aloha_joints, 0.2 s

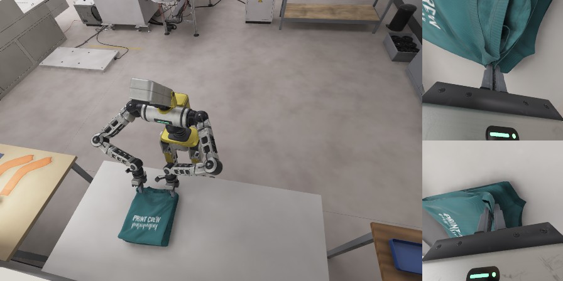R joints 67 38 -96 113 -139 73 168, 436 -108 89, 41 4 -91, -91 -9 -41, 8. L joints 81 32 -112 116 -135 75 15, 413 109 90, 41 6 -91, -90 -13 -41, 4. Torso joints 483. Base. Camera 834 565 1391, -55 -21 -81, -27 96 -6
[1.408, 0.554, -1.961, 2.027, -2.358, 1.308, 0.270, 0.03, 1.173, 0.662, -1.669, 1.977, -2.423, 1.282, 2.938, 0.07, 0.483, 0.000, 0.000, 0.000]

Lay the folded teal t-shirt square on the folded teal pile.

[1.404, 0.554, -1.962, 2.029, -2.354, 1.309, 0.270, 0.01, 1.169, 0.663, -1.669, 1.979, -2.420, 1.285, 2.942, 0.07, 0.483, 0.000, 0.000, 0.000]
